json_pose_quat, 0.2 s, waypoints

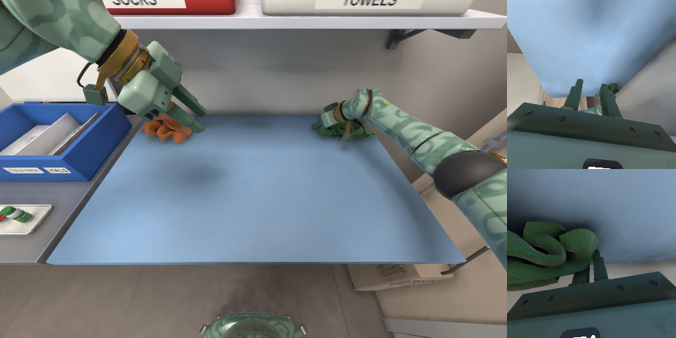R 783 -255 818, 57 32 -76, -50 87 -1, 9. L 503 111 1033, 21 -50 -84, 97 0 25, 32. Base. Head 0 50. Camera 206 0 1229, 64 0 -77, 0 -100 0
{"right": {"position": [0.783, -0.255, 0.818], "rotation": [0.336, -0.242, 0.906, 0.087], "gripper": 0.009}, "left": {"position": [0.503, 0.111, 1.033], "rotation": [0.266, 0.700, 0.655, -0.097], "gripper": 0.032}, "base": [0.000, 0.000, 0.000], "head": [-0.001, 0.873]}

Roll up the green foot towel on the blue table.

{"right": {"position": [0.783, -0.254, 0.816], "rotation": [0.332, -0.242, 0.907, 0.088], "gripper": 0.004}}
